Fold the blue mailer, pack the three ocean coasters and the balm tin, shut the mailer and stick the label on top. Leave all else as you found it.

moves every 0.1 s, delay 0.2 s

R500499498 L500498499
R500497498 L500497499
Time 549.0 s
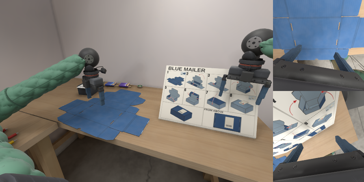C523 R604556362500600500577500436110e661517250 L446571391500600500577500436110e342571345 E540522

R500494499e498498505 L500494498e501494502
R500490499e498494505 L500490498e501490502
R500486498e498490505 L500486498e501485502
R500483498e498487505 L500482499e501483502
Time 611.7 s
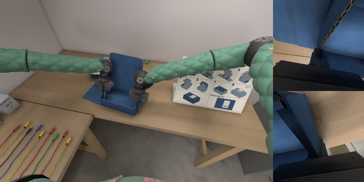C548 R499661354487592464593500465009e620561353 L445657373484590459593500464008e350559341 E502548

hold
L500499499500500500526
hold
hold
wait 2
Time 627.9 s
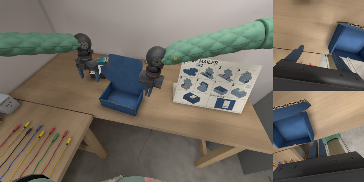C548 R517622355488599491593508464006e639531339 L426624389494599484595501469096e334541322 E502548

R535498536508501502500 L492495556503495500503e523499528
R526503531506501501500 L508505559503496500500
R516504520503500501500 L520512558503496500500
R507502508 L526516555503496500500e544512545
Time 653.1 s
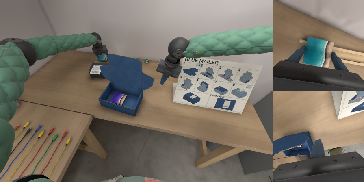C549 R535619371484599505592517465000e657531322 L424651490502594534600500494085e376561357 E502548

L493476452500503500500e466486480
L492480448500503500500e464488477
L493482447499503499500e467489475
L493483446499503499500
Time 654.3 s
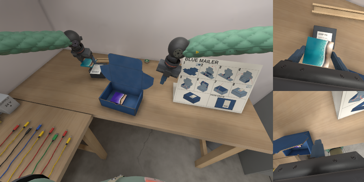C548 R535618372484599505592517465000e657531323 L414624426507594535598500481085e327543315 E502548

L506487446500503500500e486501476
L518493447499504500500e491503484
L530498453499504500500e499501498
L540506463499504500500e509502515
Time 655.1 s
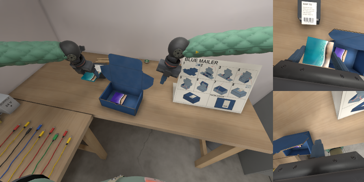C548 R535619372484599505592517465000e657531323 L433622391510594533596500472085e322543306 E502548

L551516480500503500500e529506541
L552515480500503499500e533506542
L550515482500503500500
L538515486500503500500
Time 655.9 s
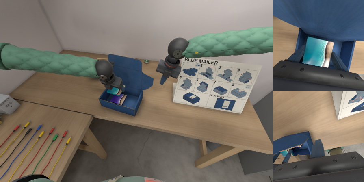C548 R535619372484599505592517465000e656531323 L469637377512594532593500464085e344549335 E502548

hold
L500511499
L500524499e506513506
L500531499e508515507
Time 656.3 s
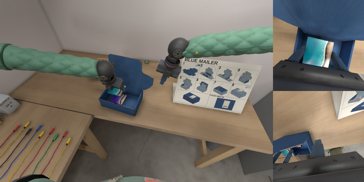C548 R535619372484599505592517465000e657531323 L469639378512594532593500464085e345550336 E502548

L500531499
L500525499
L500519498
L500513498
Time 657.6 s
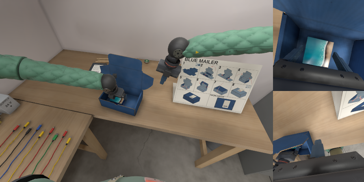C548 R535619373484599505592517465000e657531323 L469657377512594532593500465100e347560338 E502548

R528488547504500496540e499502502 L496456500499500500478e494478494
R516486553504500495540e486497514 L481459503497501500500e484478485
R500486557504501495527e473492527 L466463507494501499460e475479472
R486494557505501495500e463496535 L455470508492500499460e472485468
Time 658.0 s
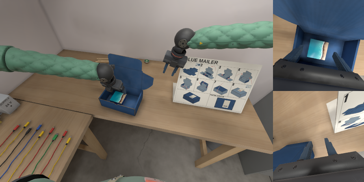C548 R547614395489599511593514465062e656530322 L465637379512594530593499464095e341548333 E502548

R479501558505500496500e458501539 L449471510491500499460e473488465
R479510555504500496500e456507538 L450474512491501499471e477492470
R482516555505500496500e454512537 L452474516491501499474e481493475
R485522554505500496500e453516536 L458478525490501499500
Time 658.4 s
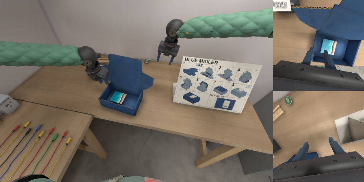C548 R542615420496599516593510465068e643528336 L446625383514597518593493464025e329542317 E502548

R487524553505501496500e454520533 L467483536489501499494
R487526554505501496500e451521532 L479490545489501500500
R486526555505500497500 L490497548490501500500
R485526554505500497500 L498501541493500500500
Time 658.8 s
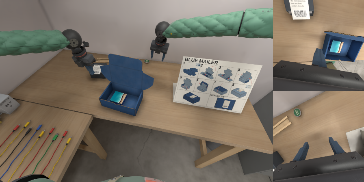C548 R536625444502598522593506465068e625534349 L431618398516599502592485464000e328540315 E502548

R485525552505500496500 L502502528496500500500
R485523551505500496500 L503500512498500500500
R486521549505500496500
R486520545505500497500
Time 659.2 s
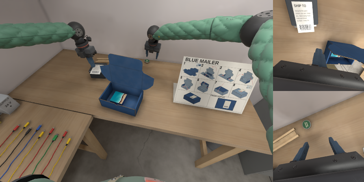C549 R531636464507596526594503465068e610541356 L430619411517598494592482465000e334540322 E502548

R489517539504501497500
R493512527503501498500
R495508515
R499502506
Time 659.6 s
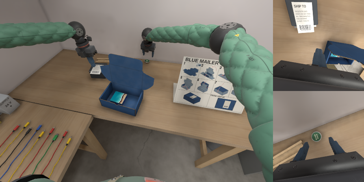C549 R526645484512595530593500464068e589553363 L431619411517598494592482465000e336540323 E502548

hold
hold
R500498498501499500500
hold
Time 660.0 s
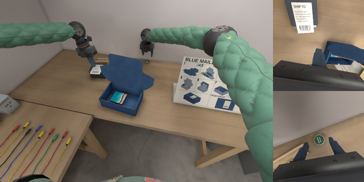C549 R525646486512594532593500464068e583556364 L431619411517598494592482465000e335540323 E502548

hold
hold
hold
R501498498 L502498499
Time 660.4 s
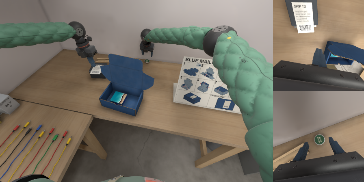C549 R525646486512594532594500465068e584556364 L431619411517598494592482465000e336540323 E502548

hold
L502498498
hold
hold
hold
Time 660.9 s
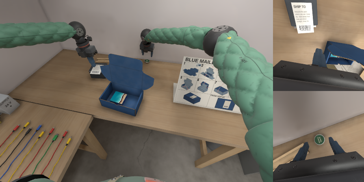C549 R525646486512594532594501465068e584556364 L431619411517598494592482465000e336540323 E502548

R501511499
R502524499500501499500
R502529498
R502527498
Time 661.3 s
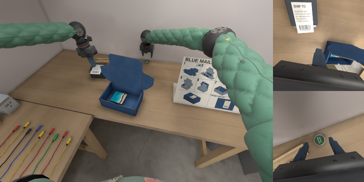C548 R525650487512594532594500465068e583557364 L431619411517598494592482465000e336540324 E502548

R502523498
R502517498
R501509498
hold
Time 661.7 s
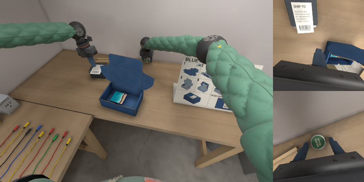C549 R526662486513594532593500464068e580565364 L431619411517598494592482465000e336540323 E502548

L501498499
R501498498500500500460
R501498498500500500460
R501498499500500500460
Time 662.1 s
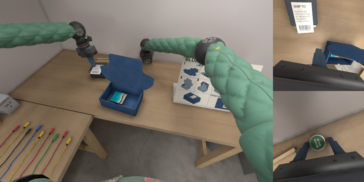C549 R526664487513594532593500464068e579567364 L431619411517598494592482465000e336540324 E502548

R501498499500500500490
R501495498500500500490
R501483498500500500490
R500469497
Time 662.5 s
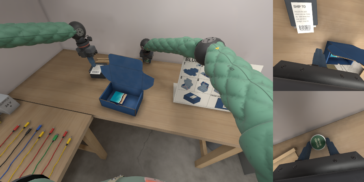C549 R526663486513594532593499464048e579566364 L431619411517598494592482465000e336540323 E502548

R498460490e501482500
R497458481e507477500
R493457470e514474498
R491461461e516476497
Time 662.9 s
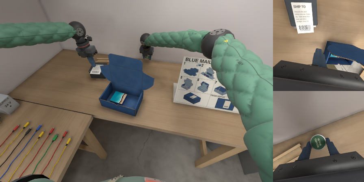C549 R525651484513594532593500464048e583559364 L431619411517598494592482465000e336540323 E502548

R489464457e516476495
R489464457e513477495
R489465457e511480495
R488463456e510477494
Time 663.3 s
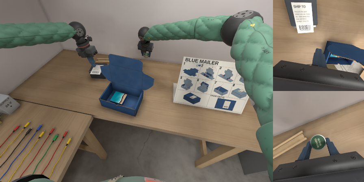C548 R519633466513594533593500464048e597539361 L431619411517598494592482465000e335540324 E502548

R488465456
R489464455
R489464455
R489463455
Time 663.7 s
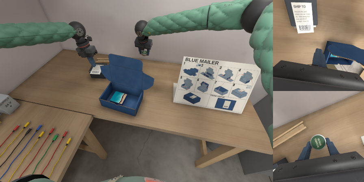C548 R515620449513594532593500464048e603529357 L431619411517598494592482465000e336540324 E502548

R488464455
R488465456e501480494
R489464456e499479494
R489464456e500481494
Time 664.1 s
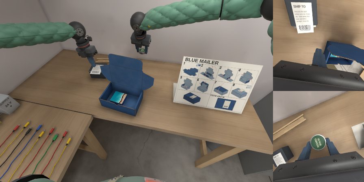C548 R508602428513594532593500464048e609515352 L431619411517598494592482465000e336540324 E502548

R488465455e499482494
R488467455e497482494
R487469452e495483495
R487474450e495485496
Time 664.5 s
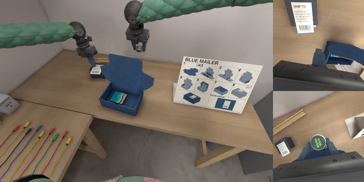C548 R504589412513594532593500464048e611507348 L431619411517598494592482465000e336540324 E502548

R487479448e494487497
R486486446e491490499
R486499446e488494502
R487513449e485501507
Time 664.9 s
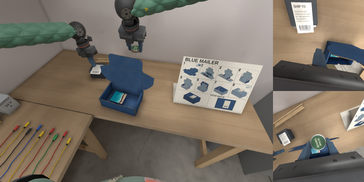C548 R497579388513594532593500464048e610496344 L431619412517598494592482465000e336540324 E502548

R489530460e484512513
R493543473e484523517
R497552485e486530519
R500554493e488532518
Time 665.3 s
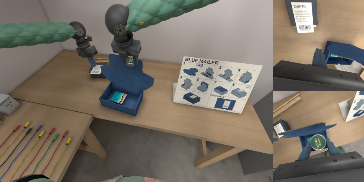C548 R492588372513594532593499464048e606496346 L431619412517598494592482465000e336540325 E502548

R501555496e488536518
R501554497e488538517
R501554498e488538516
R500552498e488539515
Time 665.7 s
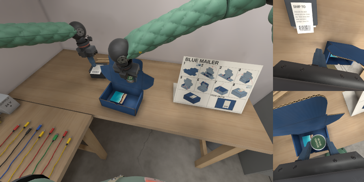C548 R492616369513594532593499464048e599511354 L431619412517598494592482465000e336540324 E502548

R500543499e490534512
R501531499e493525508
R502516498e496515504
R501504498e498507502
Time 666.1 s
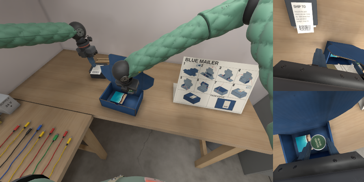C548 R492636369513594532593499464048e596524359 L431619411517598494592482465000e336540324 E502548

hold
hold
hold
hold
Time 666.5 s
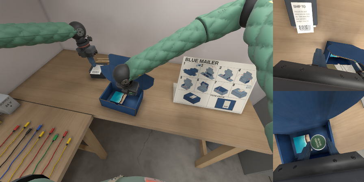C548 R492637369513594532593499464048e595525359 L431619411517598494592482465000e336540324 E502548

R502499499
R503498499
R502498499
hold
hold
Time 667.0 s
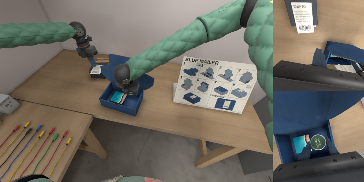C548 R492637369513594532593499464048e596525359 L431619411517598494592482465000e336540324 E502548

R501514499
R501529499
R501538499
R501538499
R501534498
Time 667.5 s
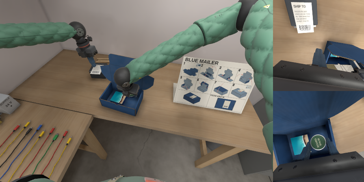C548 R492643369513594532593499464048e595530361 L431619412517598494592482465000e336540325 E502548

R501527498e492521504
R501519498
R501514498501500500514
R501506499
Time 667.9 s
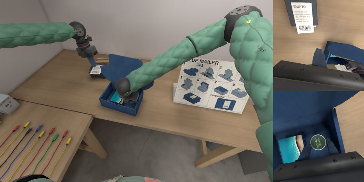C548 R492658369513594532593499464048e592540362 L431619411517598494592482465000e336540324 E502548

hold
R501499500500500501500
hold
hold
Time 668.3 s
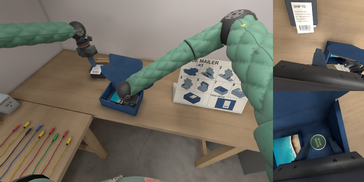C548 R492662369513594532593499464062e591542363 L431619412517598494592482465000e336540324 E502548

hold
R501485499 L506498494500499501500
R501468499 L511497490e506498507
R501457499 L509497492
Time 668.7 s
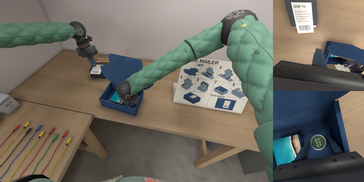C548 R492661369513594532593499464062e592541363 L432619411517598494592482465000e336540325 E502548

R501453498500500500495
R500449501499500500500
R499447503497500501481e511469491
R499444507494500502500e515470489
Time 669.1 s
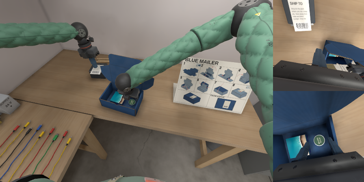C548 R492643369512594532593500464057e596528360 L434619409516599494592483466000e336539325 E502548

R500440511492500503484e519475488
R500441512491499503500e518481489
R500441513491499503485e514484490
R499442513491500503500e510488492
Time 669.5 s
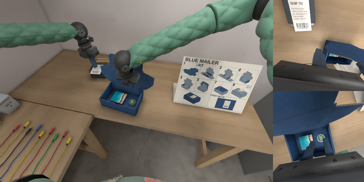C548 R492622372510596525593500464024e602517356 L434619409516598494592483466000e337539325 E502548

R498442516490500504493e508490493
R497448522490500504500
R497457528491500503500
R498478526493500502500
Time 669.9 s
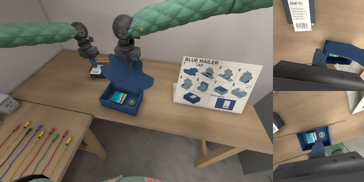C548 R490593380504600509594500465000e609508350 L434619409516599494592483466000e336539325 E502548

R499502518496500502500
R500512509
R500512500
R499507493
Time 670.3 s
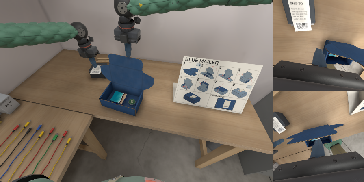C548 R489587390500600500594500465000e608511351 L434619409516598494592483466000e336539325 E502548

R497505487e493503504
R495508482
R494512479
R494518479
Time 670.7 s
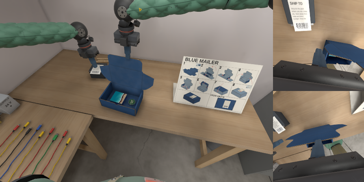C548 R488589387500600500594500465000e607511352 L434619409516599494592483466000e336539325 E502548

R494526478
R495536481
R496541485
R498534489e491517508
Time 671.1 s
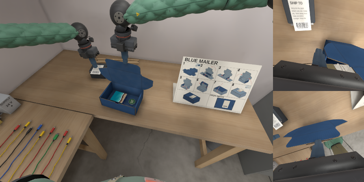C548 R485594379500600501594500465000e605514355 L434619410516599494592483466000e337540327 E502548

R499529491
R501525495
R503521501
R504518505
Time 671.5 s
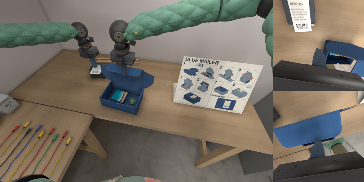C549 R483607374500600500594500465000e604517354 L434619409516598494592483466000e337539324 E502548

R504515505
R499504490
R495494472e491496502
R498487458
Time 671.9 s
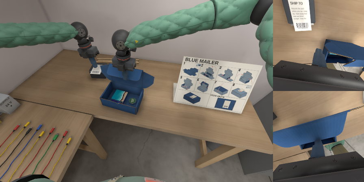C548 R484615377500600500594500465000e604523357 L434619409516599494592483466000e337539325 E502548

R508487453501500501500
R531494464502500504500
R552502479502500505500e559508478
R563506488501500506500e566511470
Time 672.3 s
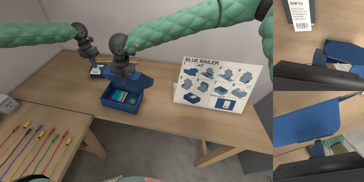C548 R484612361500600501594501465000e605519355 L434619409516598494592483466000e337539324 E502548

R564507493501500506500
R560507502501500505500
R558508511501500504500e559518461 L498499499500499500500
R552507524501500504500e546518465
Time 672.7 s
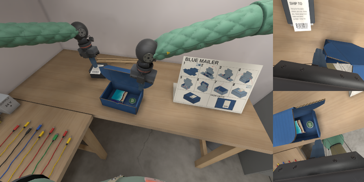C548 R508614355491599504593510466000e633522341 L434618409516599494592483466000e336539325 E502548

R544506533502500503500e535516472
R527505535e514511489
R512502530e500506502
R503499518e495503506
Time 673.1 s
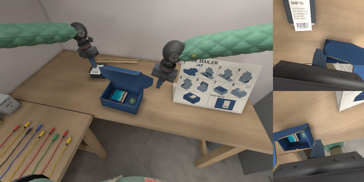C548 R530618365484599506593517466000e655529325 L433619409516599494593483467000e335540325 E502548

R500498505500500500500
hold
hold
hold
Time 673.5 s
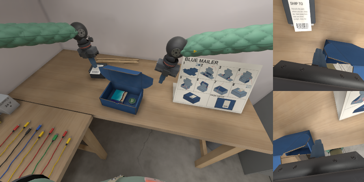C548 R533618373484599506592517466000e655530324 L433619409516598494593483467000e336539324 E502548

hold
R490500506500498500500 L509499494500499500500
R479500512500497500500 L516499490500498500500
R481499509 L515499492
